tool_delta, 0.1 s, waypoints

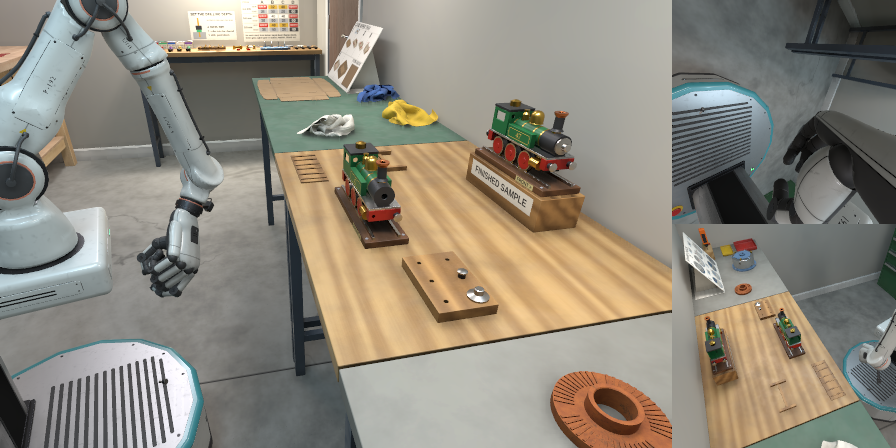R -452 623 834, -80 52 -28, 56 51 -65, 13, tips 24 42 155, 24 91 157, 9 62 105, -14 57 94, -30 56 85. Base. Camera 1260, 0 48 88, 100 -1 0

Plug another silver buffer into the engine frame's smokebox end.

R536512534506513521499t500500501i500499500m500500500r500501499l501499499 B500500500
